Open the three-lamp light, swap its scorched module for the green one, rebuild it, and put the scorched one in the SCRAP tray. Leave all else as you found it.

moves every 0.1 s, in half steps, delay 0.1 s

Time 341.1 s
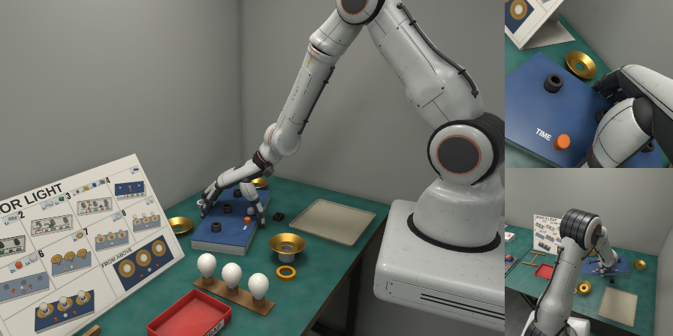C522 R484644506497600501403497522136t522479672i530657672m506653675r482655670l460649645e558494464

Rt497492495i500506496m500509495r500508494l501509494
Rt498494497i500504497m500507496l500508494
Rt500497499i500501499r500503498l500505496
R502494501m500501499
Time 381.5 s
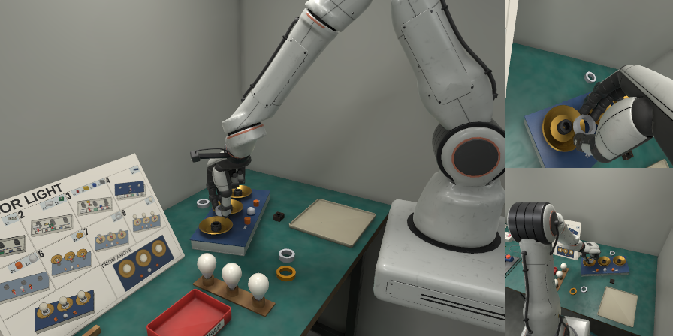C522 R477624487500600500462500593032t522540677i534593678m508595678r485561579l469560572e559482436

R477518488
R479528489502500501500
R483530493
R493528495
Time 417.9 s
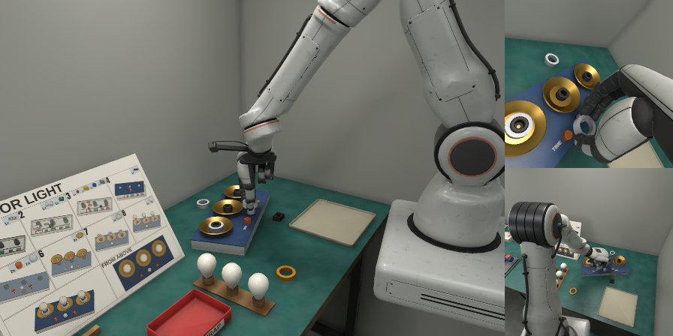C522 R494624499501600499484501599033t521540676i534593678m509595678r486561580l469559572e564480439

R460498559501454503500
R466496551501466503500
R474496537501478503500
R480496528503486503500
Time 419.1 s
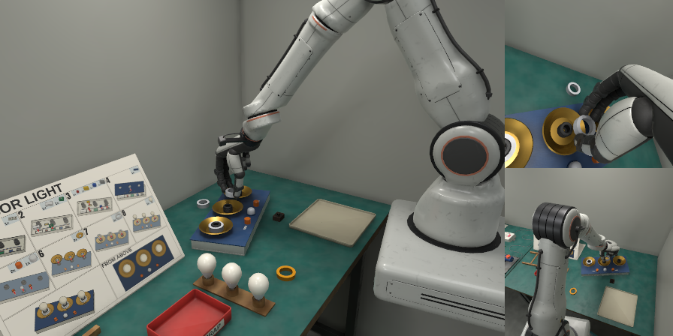C522 R481625515500600501444499583033t521540676i534593678m509595678r486561580l469559572e562484449

R488528488502500501500
R496526494
R499524497
R502520501
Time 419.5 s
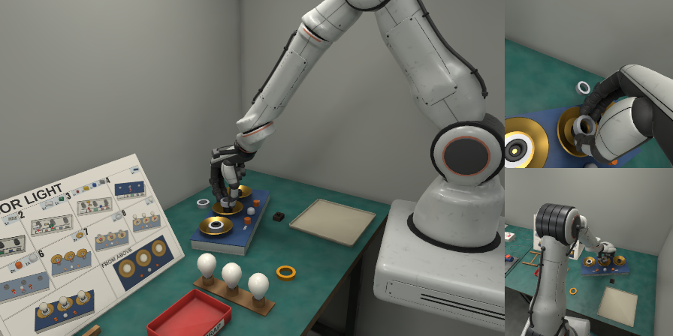C522 R478631512500600501444499583033t521540676i534593678m509595678r486561580l469559572e557487450

R502514501497500501500
R502506501
hold
Ri499492498
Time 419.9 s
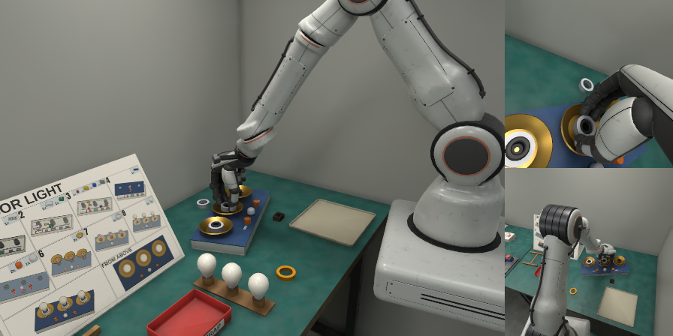C522 R478635512500600500444500583033t521539676i534592678m509594677r486561580l469559572e555489452

hold
R500500500500506500500
R499500502500528500500
R501500503500550500500
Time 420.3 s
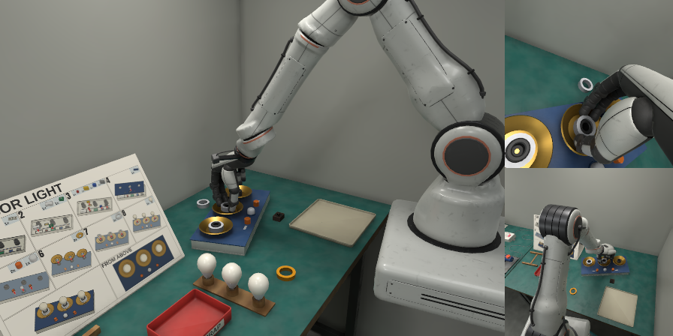C522 R478635512500600500448500585033t521538676i534591678m509594677r486561580l469559572e555489451

R501500503500562500500
R501500503500578500500
R501500503501592498500
R502500501499600497500
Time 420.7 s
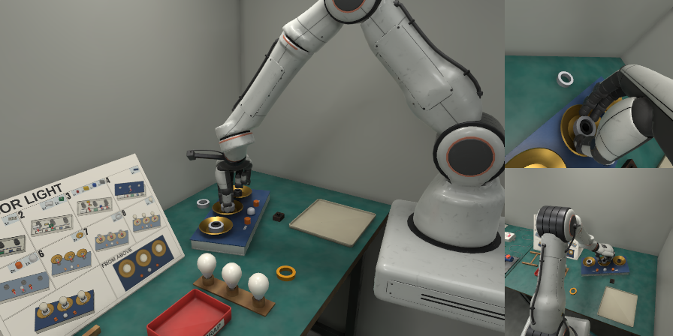C522 R478635512498600500498500600033t521538677i534591678m509593677r486561580l469559572e548493448

R504500500499602497500
R504500500498600499500
R504500500498600499500
R504500500498602499500
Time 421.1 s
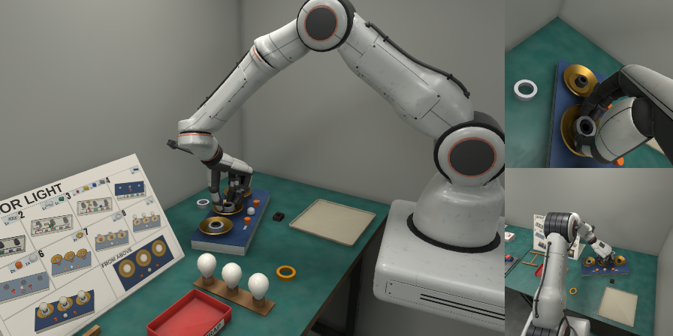C522 R478635513499600501568500573033t521538676i534591678m509593677r486561580l469559572e536505450

R503500497496602498500
R503500497496602500500
R503500497497602501500
R503500497497602501500
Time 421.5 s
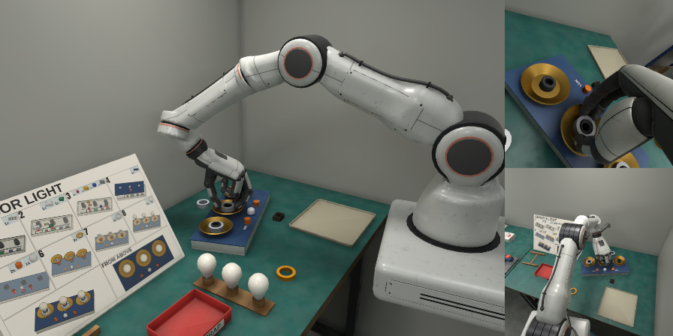C522 R479635513500600502600500506033t521538676i534591678m509594677r486561580l469559572e528523459

R504500495497602503500
R504500495497600503500
R504500495497600503500
R504498495497600503500
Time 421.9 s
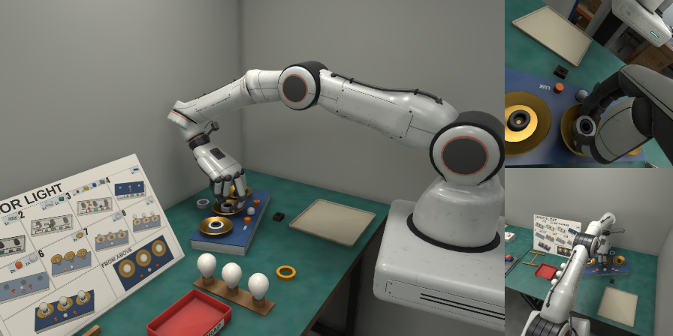C522 R479635513501600502575501434033t521538676i534591678m509593677r486561580l469559572e530538471

R502498494497598503500t502518496i499494499m500493498r500501499
R502498494497568503500t501508498i499497499m500497499
R502498494496528505500t501500500i500501500m500501500r500499500
R502494496498506504500t501499500r500499500
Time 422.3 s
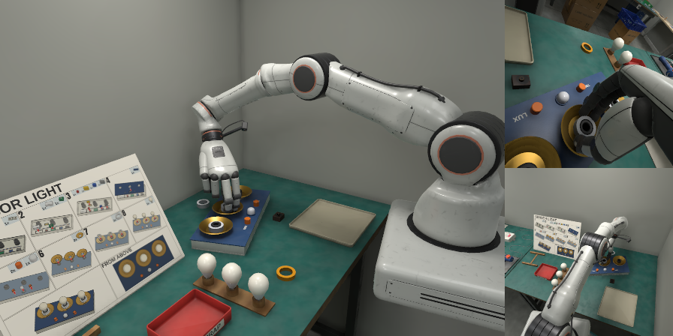C522 R480635513502600501526500403034t521537677i534591678m509593677r486561579l469559572e537534478

R501488498t501499500i500502500m500502500
R500488500499470502500t501499500i500503500m500502500
R499494502499430502500t500497500i500504500m500504500
R498500499500408500500i500506500m500504500r500498506l501497503
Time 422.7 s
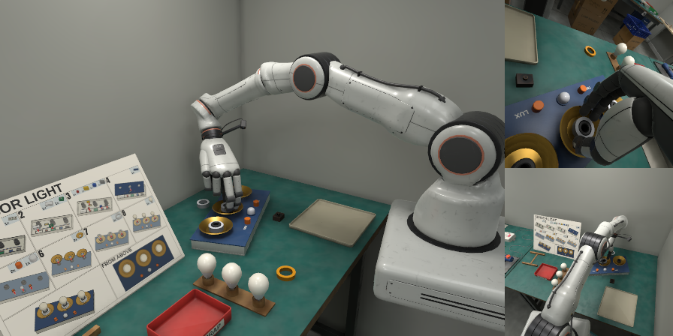C522 R480633513500600500541500409039t522535677i534594678m509596677r486560580l469559572e536534478

R499500497500402500500r500498505l501497508
R499500497501400498500r500498510l501498506
R499500497503398497500
R499498497503396497500m500501501r500499506l500501504
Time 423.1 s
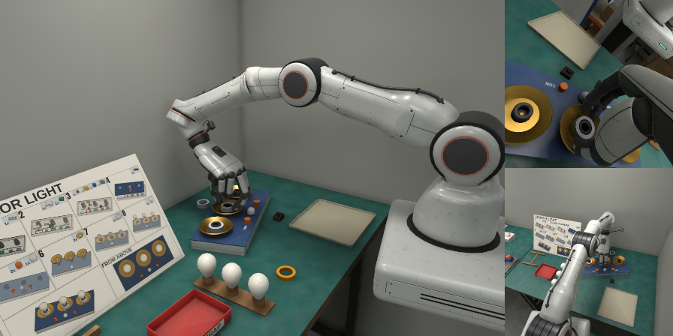C522 R479634514499600500592501461045t522533677i534599678m509599677r486557588l469556579e530536470

R499496497501398498500l500501504
R501498498501398498500i500501500r500500503
R501498498503400499500l500500502
R499498497503398499500
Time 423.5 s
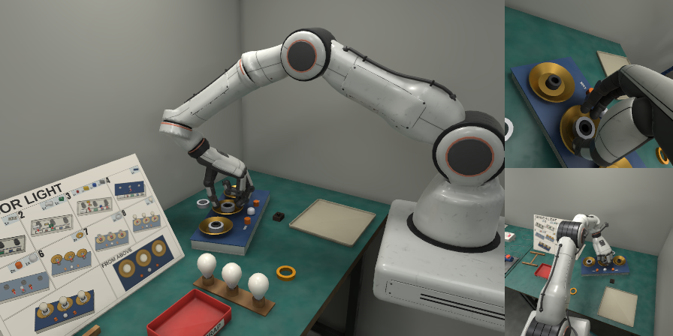C522 R478634514499600499593501536046t522533677i534599678m509600678r486557593l469557583e530520458

R499498497503398499500i500501501l501499501
R502498496503398499500l501499501
R502498496502398501500
R501498498502400501500i501502501
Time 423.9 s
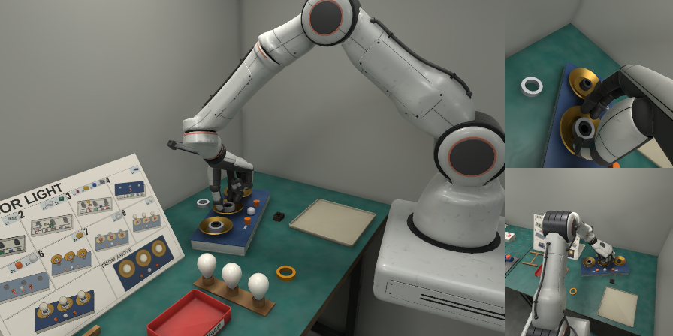C522 R478634513500600500541500591045t522533677i533599678m509600678r486557594l470556584e538502449

R501498498502398501500t500501500i501500500m500499500
R502498494500408500500t500505500i500495500m500495500
R502500494499420502500t500501500i500494500
R502498496499428502500i500494500m500494500
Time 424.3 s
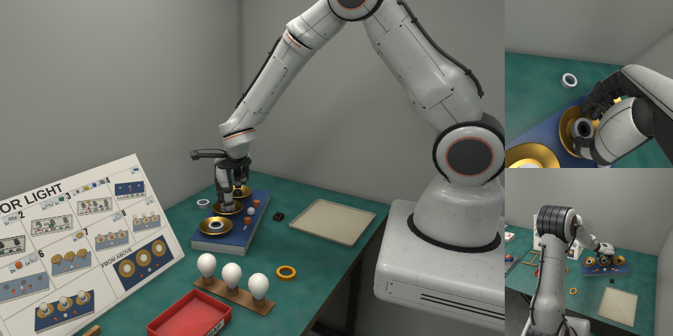C522 R478634513501600501470500595041t522534677i534596678m509597678r486557594l470556584e550491449

R506502496499452502500i500494500m500494500
R505504498499480502500i500494500m500494500
R503504499i500494500m500499500
Rt500506499i499497499m500497499r500500499
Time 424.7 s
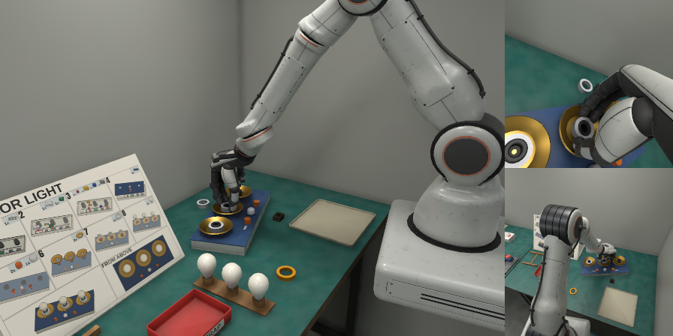C522 R478634512500600500444500583036t522533677i534589679m509591679r486557594l470556584e555489452

Rt501514498i499495498m500495498r500500496l500500497
Rt501520496i498492497m500491497l501500496
R502500496500502500500m499491496r500500496l501501496
R500500500500520500500t501520495i498489497m499489496r500500496l501501496
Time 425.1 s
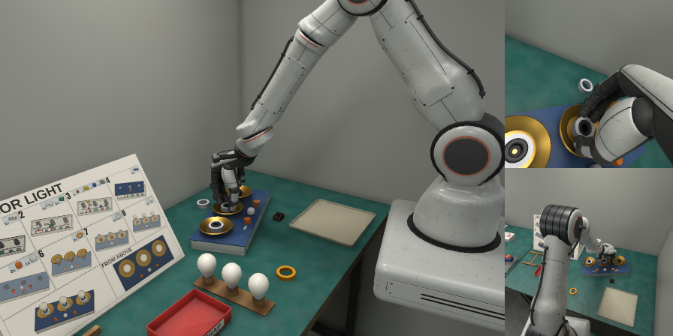C522 R478634512500600500444500583033t522536677i534589678m509591678r486557590l470556581e555489452

R502500501500546500500r499500496
R502500501500562500500r499501496l500501497
R502500501500574500500r500501496l500501497
R502500501500588500500
